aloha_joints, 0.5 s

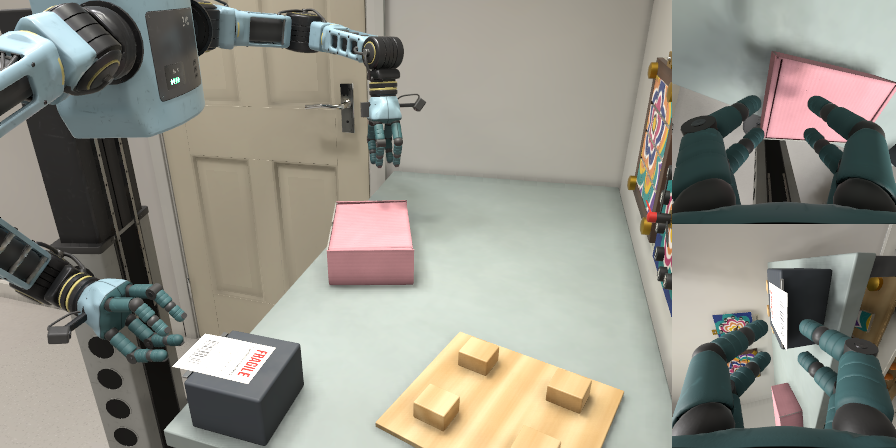R joints -48 78 -54 121 -83 -92 -38, 197 -376 89, 94 -23 -26, -26 6 -96, 28, tips 18 -22 131, 19 22 131, -19 22 131, -19 -22 132. L joints 80 48 -89 101 -93 77 -23, 481 162 175, 1 -17 -99, 26 -95 16, 43, tips 19 30 131, 19 -29 131, -19 -29 131, -19 29 131. Torso joints 791. Base. Camera 526 -957 517, -13 91 -40, 99 12 -5
[1.395, 0.846, -1.554, 1.760, -1.616, 1.338, -0.401, 0.38, 0.019, 0.030, 0.131, 0.019, -0.029, 0.131, -0.019, -0.029, 0.131, -0.019, 0.029, 0.131, -0.840, 1.363, -0.941, 2.114, -1.451, -1.608, -0.658, 0.25, 0.018, -0.022, 0.131, 0.019, 0.022, 0.131, -0.019, 0.022, 0.131, -0.019, -0.022, 0.132, 0.791, 0.000, 0.000, 0.000]

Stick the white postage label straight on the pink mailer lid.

[1.397, 0.850, -1.551, 1.750, -1.610, 1.342, -0.453, 0.38, 0.018, 0.030, 0.131, 0.019, -0.029, 0.131, -0.019, -0.028, 0.131, -0.019, 0.029, 0.131, -0.824, 1.341, -0.935, 2.088, -1.439, -1.575, -0.653, 0.26, 0.018, -0.023, 0.131, 0.019, 0.022, 0.131, -0.019, 0.022, 0.131, -0.019, -0.022, 0.131, 0.791, 0.000, 0.000, 0.000]
